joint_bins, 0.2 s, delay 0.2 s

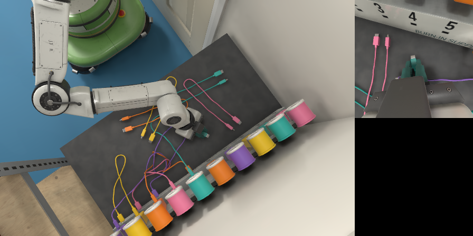R joints 54 66 -114 109 35 -53 47, 883 58 20, 48 24 -84, 46 -89 1, 15. Torso joints 440. Base. Camera 877 -49 1124, -8 6 -100, 58 81 0

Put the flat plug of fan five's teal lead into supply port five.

123 127 135 122 127 115 146 0 129 128 128 128
